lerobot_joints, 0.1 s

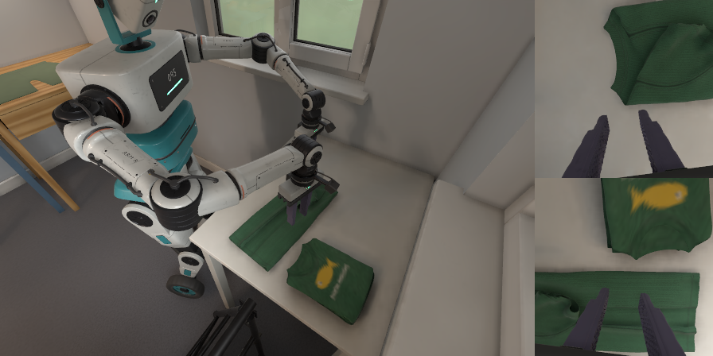R joints 81 31 -88 78 -97 86 87, 539 -178 881, 0 0 -100, -64 -77 0, 42. L joints 89 21 -107 70 95 -72 17, 551 130 845, 0 -1 -100, -52 -86 0, 42. Torso joints 380. Base. Camera 530 -632 1507, -13 69 -72, 99 17 -1
{"right_j1.pos": 81.3, "right_j2.pos": 31.1, "right_j3.pos": -88.2, "right_j4.pos": 78.4, "right_j5.pos": -96.7, "right_j6.pos": 86.1, "right_j7.pos": 87.5, "right_grip.pos": 33, "left_j1.pos": 88.6, "left_j2.pos": 20.9, "left_j3.pos": -107.4, "left_j4.pos": 70.1, "left_j5.pos": 95.2, "left_j6.pos": -72.4, "left_j7.pos": 17.4, "left_grip.pos": 33, "t1.pos": 380.1, "forward.pos": 0.0, "left.pos": 0.0, "turn_left.pos": 0.0}

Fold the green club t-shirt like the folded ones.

{"right_j1.pos": 81.3, "right_j2.pos": 31.2, "right_j3.pos": -88.1, "right_j4.pos": 78.4, "right_j5.pos": -96.7, "right_j6.pos": 86.0, "right_j7.pos": 87.4, "right_grip.pos": 33, "left_j1.pos": 87.8, "left_j2.pos": 16.9, "left_j3.pos": -106.5, "left_j4.pos": 66.4, "left_j5.pos": 95.2, "left_j6.pos": -73.2, "left_j7.pos": 15.3, "left_grip.pos": 33, "t1.pos": 380.0, "forward.pos": -0.2, "left.pos": 0.0, "turn_left.pos": 2.1}
